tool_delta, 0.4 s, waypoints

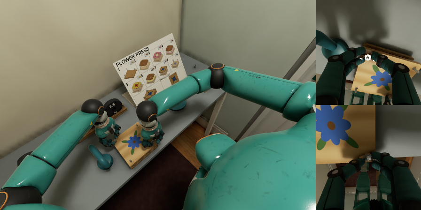R -63 618 284, 0 100 0, 75 0 66, 13, tips 0 -15 146, 12 15 147, -12 14 146. L -253 618 304, 0 100 0, 56 0 83, 12, tips 0 15 145, 12 -14 146, -12 -14 146. Base. Camera 1483, -5 78 63, 100 7 0

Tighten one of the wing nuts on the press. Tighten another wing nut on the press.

R504495500499500604499t500500499i500499500m500499499 L498504501501500604501t500501500i500500500m500500500 B500500500
